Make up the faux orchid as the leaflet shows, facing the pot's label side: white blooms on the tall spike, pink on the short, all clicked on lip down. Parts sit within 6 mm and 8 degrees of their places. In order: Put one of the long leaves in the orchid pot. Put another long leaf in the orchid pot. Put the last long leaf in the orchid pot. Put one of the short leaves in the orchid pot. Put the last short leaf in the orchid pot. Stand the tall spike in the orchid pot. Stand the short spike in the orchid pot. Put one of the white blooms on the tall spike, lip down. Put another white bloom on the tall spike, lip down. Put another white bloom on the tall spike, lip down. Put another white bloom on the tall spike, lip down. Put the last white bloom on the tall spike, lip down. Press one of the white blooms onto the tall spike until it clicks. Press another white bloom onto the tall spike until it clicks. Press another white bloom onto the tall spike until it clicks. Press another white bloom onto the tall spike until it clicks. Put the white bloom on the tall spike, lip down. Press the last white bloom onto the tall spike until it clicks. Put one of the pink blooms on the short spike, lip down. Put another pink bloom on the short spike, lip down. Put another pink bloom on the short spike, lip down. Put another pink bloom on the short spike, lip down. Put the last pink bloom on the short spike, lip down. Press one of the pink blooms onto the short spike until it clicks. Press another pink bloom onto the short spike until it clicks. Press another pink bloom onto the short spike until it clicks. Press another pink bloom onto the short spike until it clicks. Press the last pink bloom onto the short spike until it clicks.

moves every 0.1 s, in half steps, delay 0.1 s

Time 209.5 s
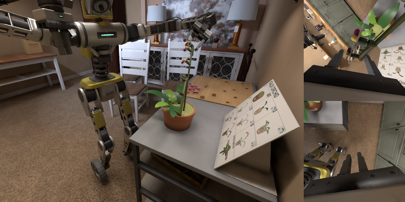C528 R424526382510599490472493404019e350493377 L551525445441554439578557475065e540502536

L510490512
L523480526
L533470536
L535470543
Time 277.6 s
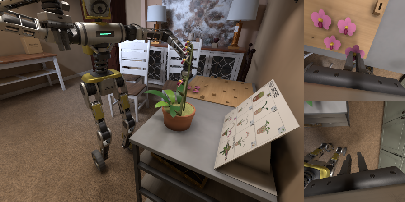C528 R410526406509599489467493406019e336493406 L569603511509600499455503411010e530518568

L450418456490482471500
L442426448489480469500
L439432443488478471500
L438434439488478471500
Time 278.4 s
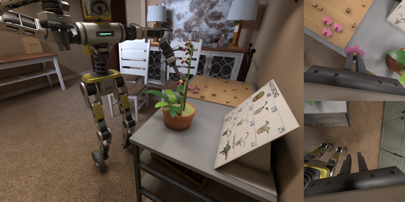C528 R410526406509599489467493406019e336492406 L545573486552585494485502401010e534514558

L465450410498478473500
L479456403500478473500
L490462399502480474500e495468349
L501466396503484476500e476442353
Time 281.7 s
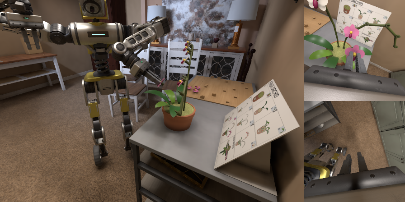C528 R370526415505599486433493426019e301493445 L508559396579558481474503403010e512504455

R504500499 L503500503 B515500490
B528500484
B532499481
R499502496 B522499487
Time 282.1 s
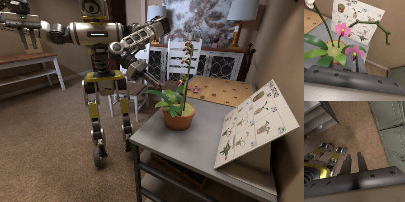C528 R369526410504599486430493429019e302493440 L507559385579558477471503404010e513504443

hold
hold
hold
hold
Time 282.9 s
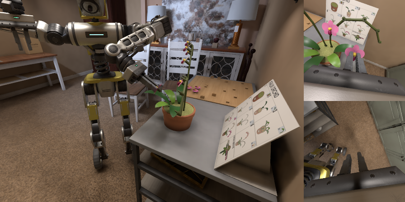C528 R368526407504599486429493430019e302493439 L506559380578558476469503405010e513504440

L495498474
L490496444
L484494414
L484494398
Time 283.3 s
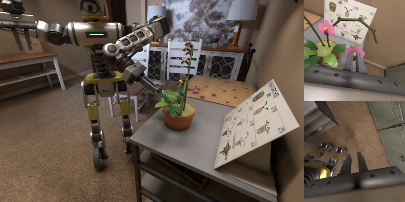C528 R368526407504599486429493430019e302493439 L504558370578558477470503405010e506506435

L494498400498500500500
L505500415498500500500
L515504442
L520506468
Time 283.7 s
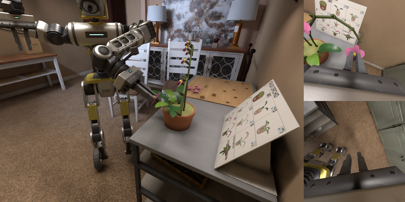C528 R368526407504599486429493430019e302493439 L504558353579558478471503404010e490511429

L516506485
L505502495
hold
hold
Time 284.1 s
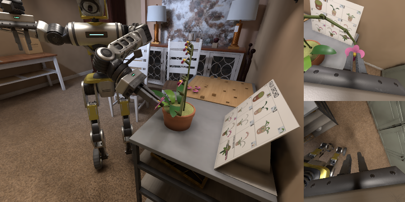C528 R368526407504599486429493430019e302493439 L506559350578558477470503405010e489513429

hold
hold
L518504494
L535506489
L543510489502498502500
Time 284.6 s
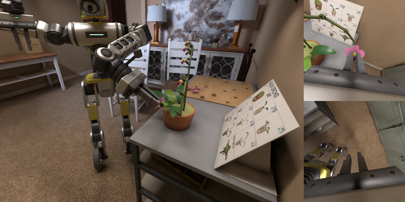C528 R368526407504599486429493430019e302493439 L509559350578558477470503405010e489513429

L539510490
L528510492500500500500
L518510494
L513512495
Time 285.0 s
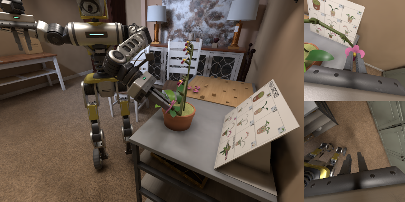C528 R368526407504599486429493430019e302493439 L516562348578558478471503404010e489516429

L511510496
L507506497
hold
hold
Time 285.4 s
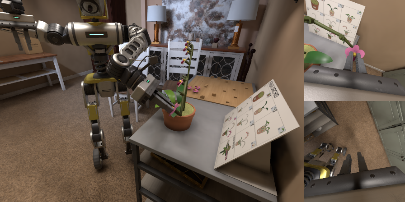C528 R368526407504599486429493430019e302493439 L518563347578558478471503404010e488517429

hold
L500500500500500500516
hold
hold
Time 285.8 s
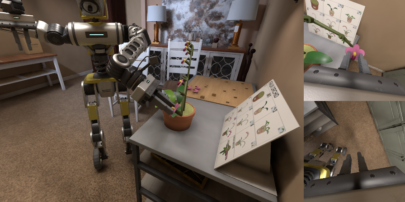C528 R368526407504599486429493430019e302493439 L518563347578558478471503404026e488517429

hold
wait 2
L482486506
L465468511
L460442516501502504500
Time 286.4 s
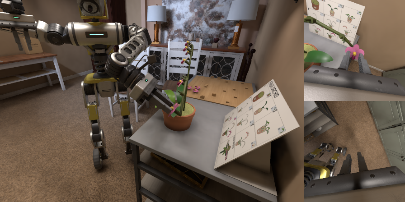C528 R368526407504599486429493430019e302493439 L514560348578558478471503404026e489515429

L470422522502502509500
L494406525503502513500
L518402529503504515500
L536404531502504517500
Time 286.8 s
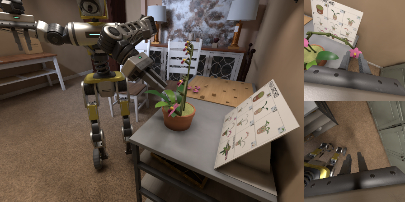C528 R368526407504599486429493430019e302493439 L512542353573565477468502405026e499501433

L548412533502504519500
L555420539504506519500
L562430545504506519500
L569440550504506519500
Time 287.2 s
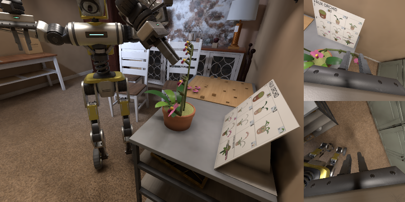C528 R368526407504599486429493430019e302493439 L525523363561576475464499407026e512492443

L574448555504506519500
L574460562506506520500
L575470566506506518500
L576482572504506517500
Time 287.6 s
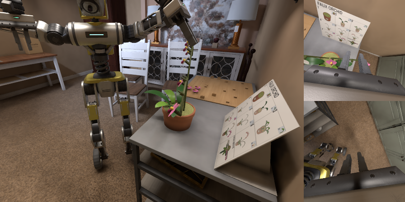C528 R368526407504599486429493430019e302493439 L539515374550583476460497408026e525489456

L575492576504506517500
L572502580507504516500e547508572
L568510581507504514500e542510571
L565518584505504513500
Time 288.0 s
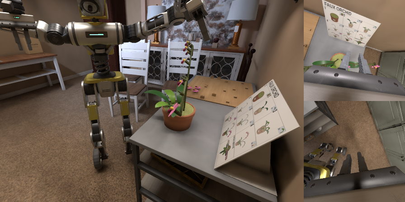C528 R368526407504599486429493430019e302493439 L555515391539589477457496410026e536491471

L563524586505504513500
L560530587506504512500
L556534588506504512500
L552540589506502510500
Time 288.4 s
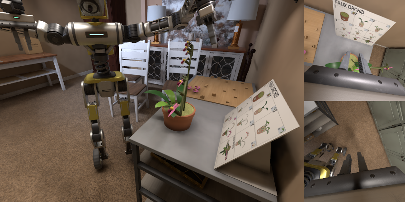C528 R368526407504599486429493430019e302493439 L568521409530593479454495411026e543497487

L548542589506502510500
L545546590506502510500
L543548590506502508500
L539550591506502508500
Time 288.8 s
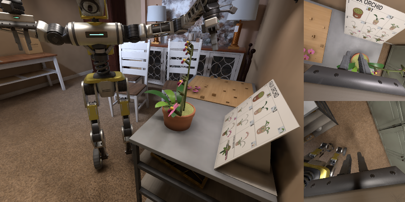C528 R368526407504599486429493430019e302493439 L578531428523596483453496412026e546505502

L537550590506502508500
L535554590505500507500
L533556589505500505500
L531556589505500505500
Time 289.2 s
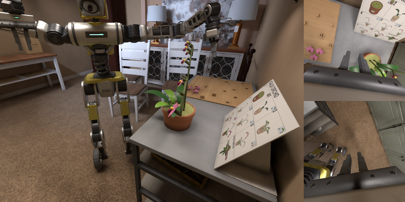C528 R368526407504599486429493430019e302493439 L586542448519597486453497412026e545512516

L527558588505502505500
L525560590505502505500e479532555
L523560589505500505500
L523560589505500505500
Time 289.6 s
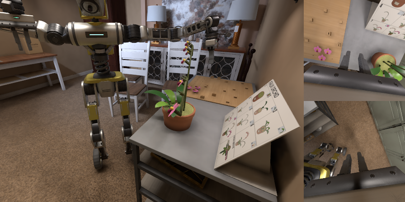C528 R368526407504599486429493430019e302493439 L592555467515598489452498412026e542518528

L521564591505500505500
L519564588503500503500
L517564588503500503500e477520540
L515564587505500503500e476522536
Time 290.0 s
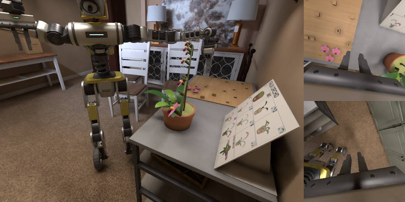C528 R368526407504599486429493430019e302493439 L596569486511599492452499413026e537522538

L513566587503500505500e479518530
L511568587503500505500e479512528
L509568588503500505500e480514524
L507568586505500503500e483514519
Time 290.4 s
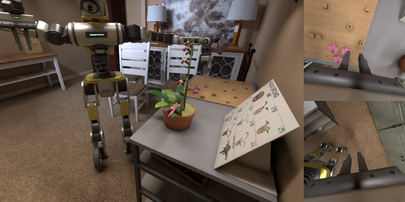C528 R368526407504599486429493430019e302493439 L599585507507600495452499413026e532526544

L506570583505500503500e487514513
L504572583503500505500e492516506
L503572579503500505500e498518500
L501568568503500505500e504518493
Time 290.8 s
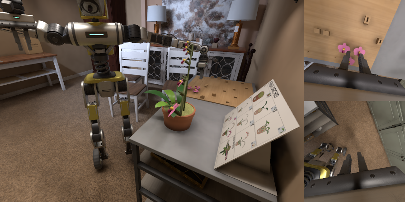C528 R368526407504599486429493430019e302493439 L600599522504600498451500413026e530529546

L500562553503502505500e505518487
L500546535503502505500e508516483
L500532518
L501516506502500502500
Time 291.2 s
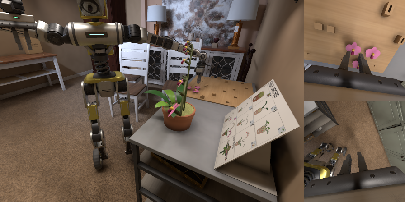C528 R368526407504599486429493430019e302493439 L600610531500600500451500413026e532533543

L500506502
hold
hold
L498522502
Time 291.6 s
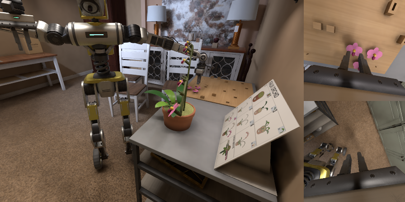C528 R368526407504599486429493430019e302493439 L600610531500600500451500413026e532533542

L495542503
L498544502
L500532502e499524485
L500516500
